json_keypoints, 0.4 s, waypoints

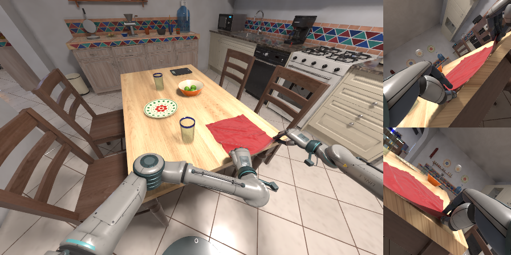R 567 -472 28, 54 27 -79, 72 34 61, 0, tips 15 41 123, 21 56 121, 4 50 124, -13 48 120, -28 54 107. L 472 -238 24, 59 -5 -81, -80 6 -59, 2, tips 19 -33 125, 21 -53 121, 4 -47 123, -13 -48 120, -28 -54 107. Camera 131 -4 540, 73 -3 -69, -4 -100 0
{"right": {"points": [502.0, -504.0, 123.2, 560.2, -475.2, 21.8, 574.5, -468.3, 33.9], "thumb": [15.1, 41.3, 123.2], "index": [21.1, 56.3, 121.4], "middle": [3.9, 50.1, 124.4], "ring": [-12.6, 47.9, 119.7], "little": [-27.9, 53.9, 107.0]}, "left": {"points": [401.5, -231.9, 120.1, 463.5, -237.3, 17.0, 481.2, -238.6, 30.1], "thumb": [18.9, -33.1, 125.5], "index": [21.2, -53.1, 120.6], "middle": [4.1, -47.2, 123.2], "ring": [-12.8, -47.8, 119.6], "little": [-27.9, -54.3, 107.0]}}

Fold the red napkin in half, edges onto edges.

{"right": {"points": [528.9, -495.7, 146.2, 580.2, -469.9, 40.3, 595.3, -462.6, 51.3], "thumb": [15.0, 47.5, 121.8], "index": [21.1, 54.3, 121.4], "middle": [4.2, 46.8, 123.0], "ring": [-12.5, 48.3, 119.6], "little": [-27.8, 50.3, 106.0]}, "left": {"points": [428.3, -222.2, 142.5, 484.5, -225.9, 36.1, 501.3, -227.1, 46.9], "thumb": [15.9, -51.8, 118.7], "index": [21.3, -48.2, 118.8], "middle": [4.1, -44.4, 121.3], "ring": [-12.8, -48.3, 119.5], "little": [-27.9, -50.5, 106.0]}}
